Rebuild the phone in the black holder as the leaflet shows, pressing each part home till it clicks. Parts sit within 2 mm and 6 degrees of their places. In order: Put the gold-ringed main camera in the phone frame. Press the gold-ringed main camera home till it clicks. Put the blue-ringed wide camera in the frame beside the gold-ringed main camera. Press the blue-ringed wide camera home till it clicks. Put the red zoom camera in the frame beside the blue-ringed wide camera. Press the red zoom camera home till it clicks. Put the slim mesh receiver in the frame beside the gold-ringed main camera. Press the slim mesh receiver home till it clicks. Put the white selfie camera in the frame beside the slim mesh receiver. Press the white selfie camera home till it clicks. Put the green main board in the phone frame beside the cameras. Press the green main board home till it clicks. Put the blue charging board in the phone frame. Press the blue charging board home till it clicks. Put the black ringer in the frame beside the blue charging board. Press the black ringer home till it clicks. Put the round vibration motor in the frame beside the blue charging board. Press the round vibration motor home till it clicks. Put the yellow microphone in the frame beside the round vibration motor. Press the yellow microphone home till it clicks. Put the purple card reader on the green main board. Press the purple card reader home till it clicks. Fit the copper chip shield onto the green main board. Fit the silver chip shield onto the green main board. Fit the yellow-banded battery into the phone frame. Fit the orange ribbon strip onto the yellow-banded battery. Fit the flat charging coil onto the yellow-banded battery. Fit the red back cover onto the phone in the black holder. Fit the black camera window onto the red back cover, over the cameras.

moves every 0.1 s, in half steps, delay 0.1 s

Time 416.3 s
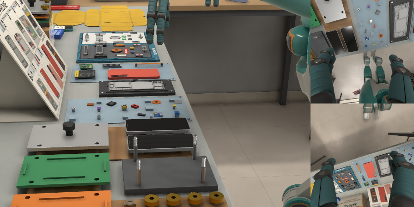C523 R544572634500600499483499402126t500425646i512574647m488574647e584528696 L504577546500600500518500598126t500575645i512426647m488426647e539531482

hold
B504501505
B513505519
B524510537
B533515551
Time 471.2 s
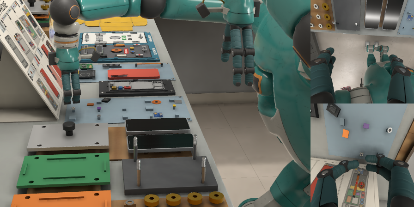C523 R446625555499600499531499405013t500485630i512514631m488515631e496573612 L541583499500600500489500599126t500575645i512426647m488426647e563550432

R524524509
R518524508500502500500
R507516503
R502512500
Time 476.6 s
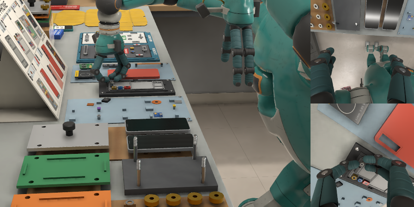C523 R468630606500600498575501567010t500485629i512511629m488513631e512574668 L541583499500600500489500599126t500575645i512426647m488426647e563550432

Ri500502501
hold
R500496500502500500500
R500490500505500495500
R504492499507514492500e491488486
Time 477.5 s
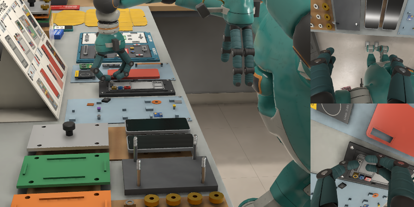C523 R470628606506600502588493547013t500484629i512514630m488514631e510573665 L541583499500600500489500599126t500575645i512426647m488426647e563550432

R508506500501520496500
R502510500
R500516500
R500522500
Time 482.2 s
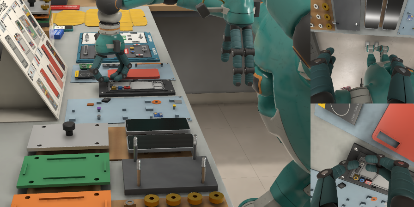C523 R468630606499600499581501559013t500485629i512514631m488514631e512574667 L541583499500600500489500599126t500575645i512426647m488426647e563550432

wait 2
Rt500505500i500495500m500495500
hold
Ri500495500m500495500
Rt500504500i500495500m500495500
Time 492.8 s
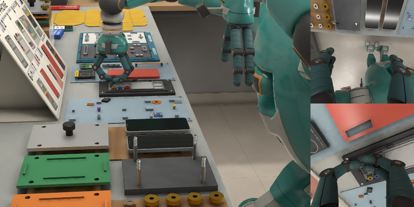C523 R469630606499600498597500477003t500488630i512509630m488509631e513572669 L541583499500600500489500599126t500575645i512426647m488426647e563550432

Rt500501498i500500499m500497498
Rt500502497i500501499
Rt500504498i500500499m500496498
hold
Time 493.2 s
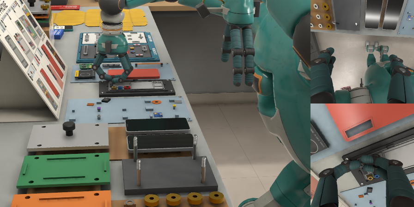C523 R469630606499600498597500477002t500488630i512506630m488508631e513572669 L541583499500600500489500599126t500575645i512426647m488426647e563550432

hold
R498500500500486500500
R496500499500470500500
R496500499500464500500
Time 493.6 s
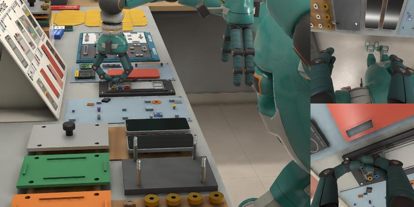C523 R469630606499600498598500481001t500489630i512505629m488509631e513572669 L541583499500600500489500599126t500575645i512426647m488426647e563550432

R498500500500462500500
R498500502500464500500
R496500501500468500500
R498500500500478500500
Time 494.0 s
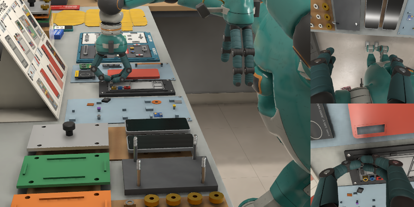C523 R469630606499600498600501509001t500489630i512505629m488509631e513573669 L541583499500600500489500599126t500575645i512426647m488426647e563550432

R500500500500486500500
hold
hold
hold
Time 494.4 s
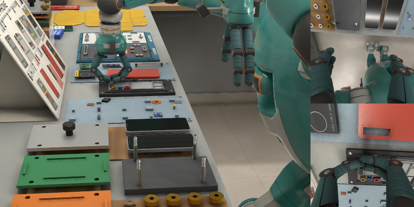C523 R468630606500600498598501521001t500489630i512505629m488509631e513573668 L541583499500600500489500599126t500575645i512426647m488426647e563550432

Rt500501499m500498499
R498500500t500500499m500499500
Rt500498500i500502500m500502500
Rt500497500i500503500m500503500
R500498500t500495500i500505500m500505500
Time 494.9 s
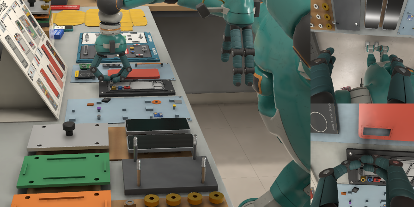C523 R468630606500600498598501521002t500488629i512506629m488509632e512573668 L541583499500600500489500599126t500575645i512426647m488426647e563550432

R500494500t500497500i500507500m500505499
R500490500i500506501
R500488500
R504486499502500498500
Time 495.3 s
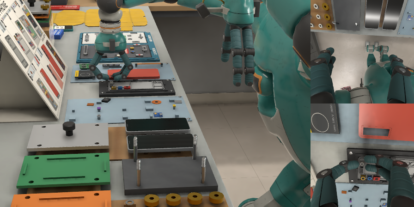C523 R468628606500600498598501521012t500484629i512512630m488514631e512573668 L541583499500600500489500599126t500575645i512426647m488426647e563550432

R510486498503500493500
R513486495502500489500
R515488495503500487500
R514492497502500489500
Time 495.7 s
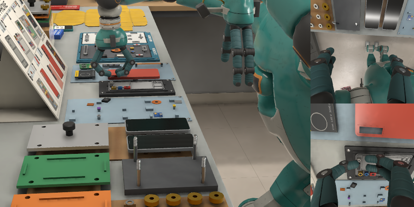C523 R470625606505600500598495521013t500484629i512513630m488515631e512572667 L541583499500600500489500599126t500575645i512426647m488426647e563550432

R508498498501500494500
hold
hold
hold
R500508500
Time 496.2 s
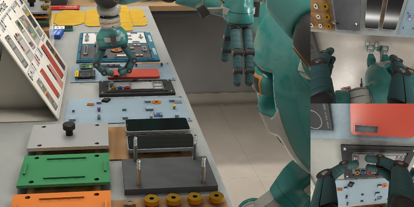C523 R472625605509600500597491521013t500484629i512513630m488515631e511572666 L541583499500600500489500599126t500575645i512426647m488426647e563550432

R500516500502500500500
R500516500
R500514500
R500512500
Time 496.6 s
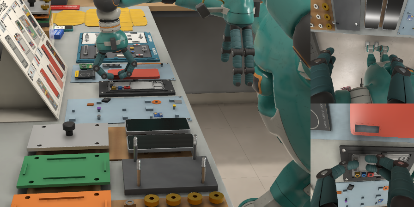C523 R472628605510600501597490521013t500484629i512513630m488515631e510573666 L541583499500600500489500599126t500575645i512426647m488426647e563550432

R500512500
R500514500e500498500
R502518500
R502522500500500498500
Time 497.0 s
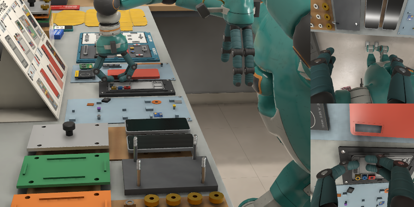C523 R472630605509600501597491521011t500485628i512513630m488515631e510573666 L541583499500600500489500599126t500575645i512426647m488426647e563550432

R502526502t500499503
R504524501t500498505
Rt500496507
R507522503t500495508i500501501
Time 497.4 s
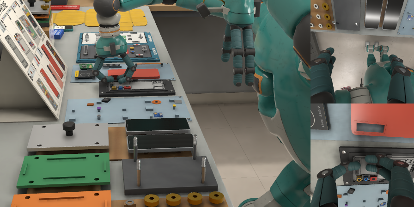C523 R471631605508600500598492521009t500488625i512514630m488515631e510574666 L541583499500600500489500599126t500575645i512426647m488426647e563550432

Rt500494508
Rt500493509
Rt500492510
R507520503t500486510i500506501m500504500
R507504503t500475509i500515500m500513500
R505486503t500468509i500515500m500514500
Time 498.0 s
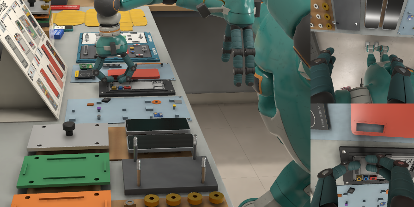C523 R471630605508600500598492521011t500487626i512515631m488515631e511573666 L541583499500600500489500599126t500575645i512426647m488426647e563550432

R492476512t500468507
R479476527500500500500t500480503
R468480548499500504500t500504498
R455488565499500506500t500513496
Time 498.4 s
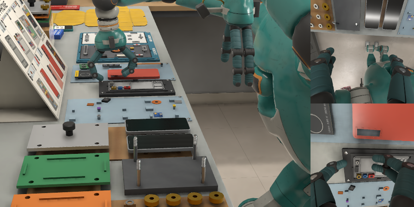C523 R470626608509600501597491521057t500455635i512529631m488528631e511572667 L541583499500600500489500599126t500575645i512426647m488426647e563550432

R448496573499500504500t500514495
R446500573499498504500e511496514
R448500573499498506500e511494512
R448500573500500508500e508498508
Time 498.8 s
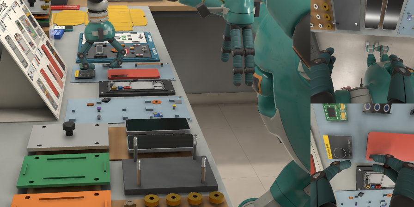C523 R459625623506600500598495521044t500468630i512530631m488529631e514571670 L541583499500600500489500599126t500575645i512426647m488426647e563550432

R453504568499500506500
R458502560499500506500
R469502544
R480502529
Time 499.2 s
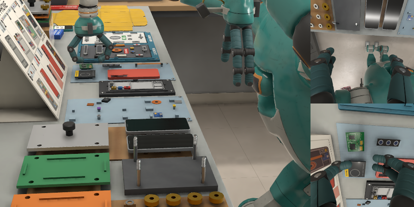C523 R448625638501600498598500522043t500469630i512530631m488529631e515572672 L541583499500600500489500599126t500575645i512426647m488426647e563550432

R487502517500500502500
R493502508
R497502503
hold
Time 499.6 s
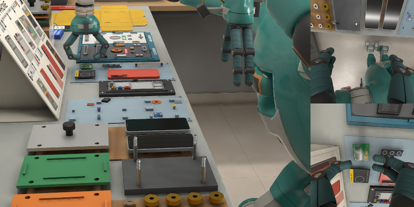C523 R445625643499600498598501521043t500469630i512530631m488529631e515572671 L541583499500600500489500599126t500575645i512426647m488426647e563550432

R500502500
hold
hold
hold
R498514511500504500500
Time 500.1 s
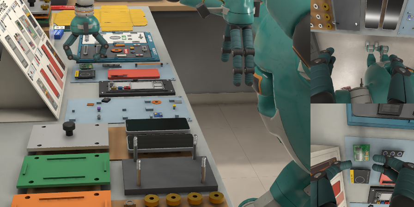C523 R445625643499600499598501521043t500469630i512530631m488529631e515572671 L541583499500600500489500599126t500575645i512426647m488426647e563550432

R496526519500510500500
R495524515
R497516505
R500512500
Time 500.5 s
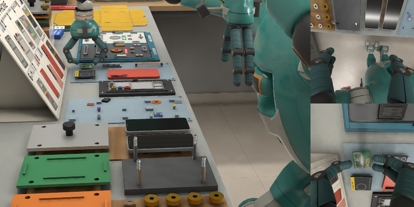C523 R444630646499600498599501517043t500469630i512530631m488529631e515574672 L541583499500600500489500599126t500575645i512426647m488426647e563550432

R500508500
R500506500
hold
hold
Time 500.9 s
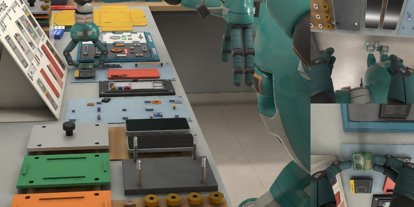C523 R444631646499600499599501517043t500469630i512530631m488529631e515575672 L541583499500600500489500599126t500575645i512426647m488426647e563550432

hold
Rt500507500i500495500m500495500
hold
Ri500495500m500495500
Rt500498500m500499500
Rt500500499i500499499m500498499
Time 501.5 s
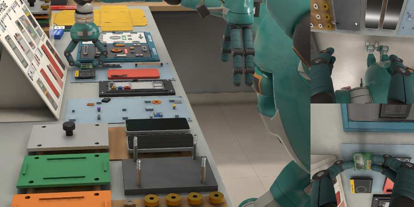C523 R444631646499600499599501517035t500474630i512526631m488526631e515575672 L541583499500600500489500599126t500575645i512426647m488426647e563550432

Rt500502498i500498499m500497499
Ri500498499m500498499
Rt500503499i500497499m500497499
hold
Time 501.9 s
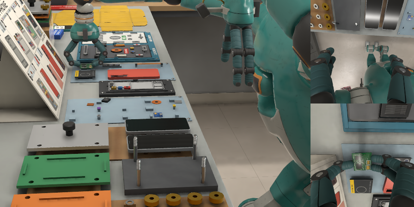C523 R444631646499600499599501517035t500473629i512525631m488525631e515575672 L541583499500600500489500599126t500575645i512426647m488426647e563550432

hold
R502490498
R503480493
R514470479500502500500
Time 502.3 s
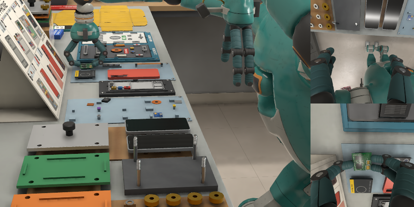C523 R444631645499600499599501517035t500473630i512525631m488525631e515575672 L541583499500600500489500599126t500575645i512426647m488426647e563550432

R529468463
R540478448500502502500e511482512
R546488439500504502500e515486511
R549494434e510492508
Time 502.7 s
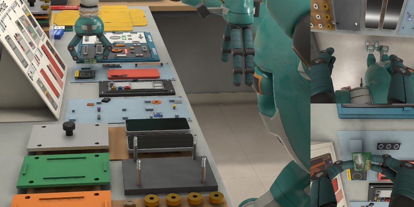C523 R450625638499600499599501516035t500473630i512525631m488525631e517572673 L541583499500600500489500599126t500575645i512426647m488426647e563550432

R549498434498502500500e505492503
R549498434498504502500
R549502434
R549502432498502500500
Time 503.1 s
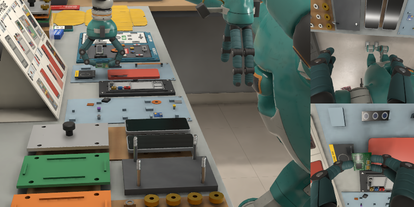C523 R461624623497600499599503513035t500473630i512525631m488525631e518570674 L541583499500600500489500599126t500575645i512426647m488426647e563550432

R549502432498504500500
R545504437
R541506444500502500500
R530512461
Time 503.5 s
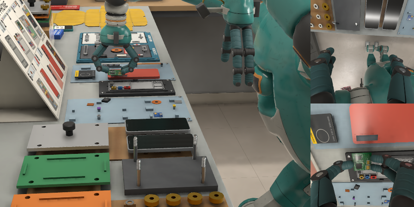C523 R472625609496600498599504511035t500473630i512525631m488525631e516570672 L541583499500600500489500599126t500575645i512426647m488426647e563550432

R517516476
R508518490
R502514498
R500512500
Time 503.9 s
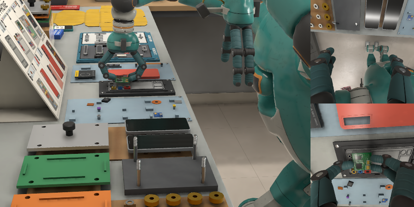C523 R476628603496600499599504510035t500473630i512525631m488525631e514572670 L541583499500600500489500599126t500575645i512426647m488426647e563550432

R500508500
R500506500
hold
hold
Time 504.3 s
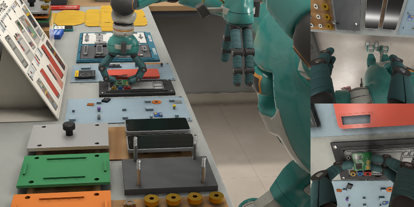C523 R476630602497600499599504510035t500473630i512525631m488525631e514573670 L541583499500600500489500599126t500575645i512426647m488426647e563550432

hold
R500500500500502500500
R498502500
hold
R500502500
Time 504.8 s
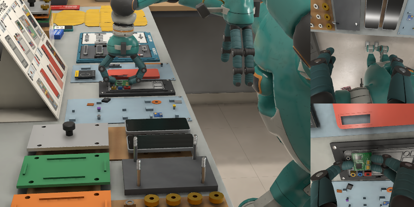C523 R476630603497600499599504510035t500473630i512525631m488525631e514573670 L541583499500600500489500599126t500575645i512426647m488426647e563550432

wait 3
Rt500502500i500499500m500498500
Rt500500501i500499500m500499500
Rt500498500i500502500m500502500
Rt500497500i500503500m500503500
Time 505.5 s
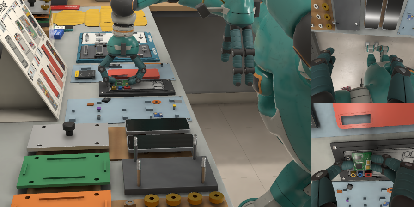C523 R476630603496600499599504510035t500473630i512525631m488525631e514573670 L541583499500600500489500599126t500575645i512426647m488426647e563550432

hold
hold
Rt500498500
hold
Rt500498501
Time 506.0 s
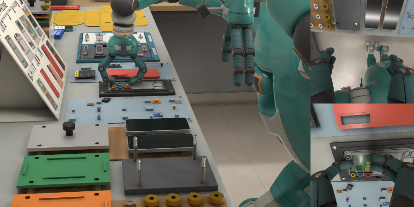C523 R476630603497600499599504510040t500471629i512528631m488528631e514573670 L541583499500600500489500599126t500575645i512426647m488426647e563550432

Rt500498501
R498496500500500498500
R498490500501500494500
R508488500500500492500m500501500
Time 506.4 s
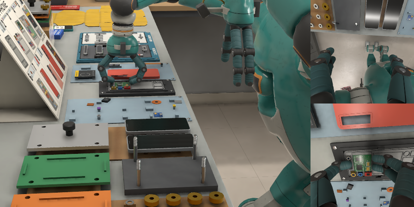C523 R476630603498600498600503509042t500469630i512528631m488528631e514573670 L541583499500600500489500599126t500575645i512426647m488426647e563550432

R525494503500500490500t500501500e503490503
R534500505500500492500
R536500504502500491500
R529504504
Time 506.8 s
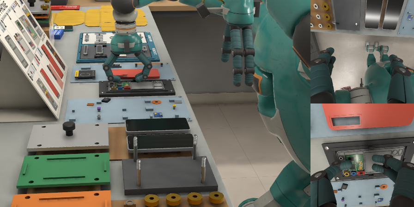C523 R482629603504600499599496510042t500470630i512528631m488529631e514571670 L541583499500600500489500599126t500575645i512426647m488426647e563550432

R515510501
R504514499500500498500
R500518500
R500522500
